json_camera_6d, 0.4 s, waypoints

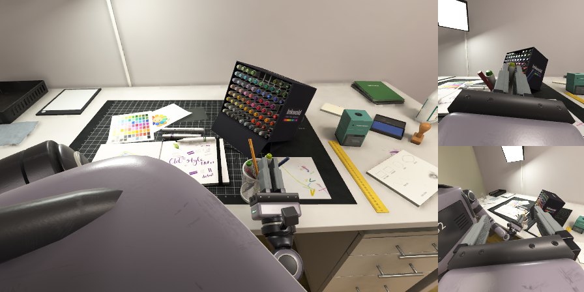R 335 34 115, -71 -38 59, 70 -51 51, 94. L 115 43 524, -5 -90 44, 98 5 20, 15. Camera 504, 0 -78 -62
{"right": {"position": [0.335, 0.034, 0.115], "rotation": [-0.106, -0.773, -0.625, 0.699, -0.505, 0.507], "gripper": 0.094}, "left": {"position": [0.115, 0.043, 0.524], "rotation": [0.203, -0.440, -0.875, 0.978, 0.048, 0.202], "gripper": 0.015}}

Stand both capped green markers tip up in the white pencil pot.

{"right": {"position": [0.335, 0.034, 0.115], "rotation": [-0.107, -0.773, -0.625, 0.698, -0.506, 0.506], "gripper": 0.094}, "left": {"position": [0.114, 0.049, 0.530], "rotation": [0.195, -0.443, -0.875, 0.979, 0.044, 0.197], "gripper": 0.000}}
